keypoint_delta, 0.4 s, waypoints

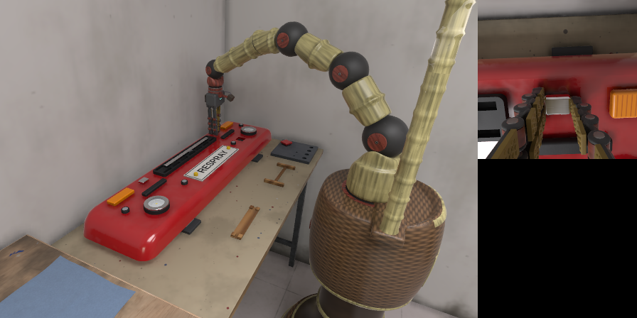R -91 553 1376, 1 100 0, 43 -1 90, 30. Base. Camera 1471, 2 46 89, 100 -3 0

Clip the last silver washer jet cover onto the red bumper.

R500500499489500476513500526
